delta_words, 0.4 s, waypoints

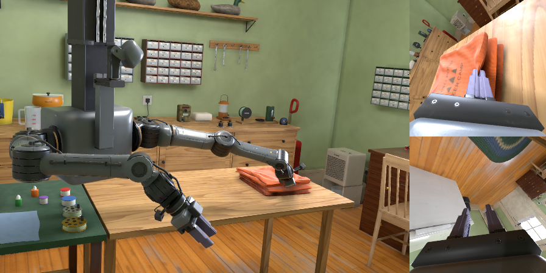R 46 514 1083, 71 70 8, 19 -30 94, 37. L 491 625 2024, 39 48 78, 29 74 -60, 4. Base. Camera 692, 1 20 98, 100 -7 0

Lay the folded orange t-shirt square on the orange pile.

R down 1 tipaway 0 L right 2 near 3 tipaway 0 close 4 B499500500
